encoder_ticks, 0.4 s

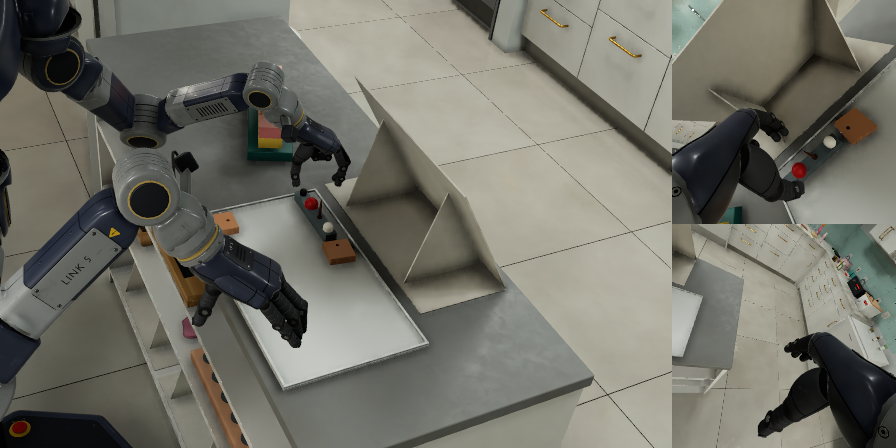R joints 71 90 -47 96 79 -98 20, 468 -363 361, 0 0 -100, 100 0 0, 96, tips 15 -12 123, 21 106 124, 4 106 125, -13 107 122, -28 104 102. L joints 45 45 -52 95 20 -87 29, 562 283 113, 0 0 -100, -97 -25 0, 67, tips 15 -6 124, 24 -87 125, 6 -87 125, -10 -40 66, -21 -40 59. Torso joints 612. Base. Camera 505 -1142 1151, 6 78 -63, 100 0 9
2857,3071,1510,3145,2952,930,2278,96,15,-12,123,21,106,124,4,106,125,-13,107,122,-28,104,102,2565,2557,1455,3126,2279,1054,2375,67,15,-6,124,24,-87,125,6,-87,125,-10,-40,66,-21,-40,59,612,0,0,2048

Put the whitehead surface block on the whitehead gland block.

2858,3069,1509,3147,2951,931,2278,96,15,-12,123,21,106,124,4,106,125,-13,107,122,-28,104,102,2383,2585,1434,2995,2194,1091,2550,66,15,-6,124,24,-88,125,6,-87,125,-10,-40,65,-21,-40,59,614,0,0,2048
